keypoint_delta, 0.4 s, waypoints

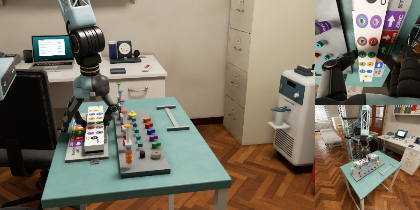R -218 416 1005, -2 99 15, -99 0 -17, 50, tips 0 -38 176, 30 99 175, 0 36 178, -30 99 175. Camera 466, 0 34 94, 100 1 0

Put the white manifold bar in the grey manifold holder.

R500500498487500500512500504t500499500i500500500m500501500r500500500
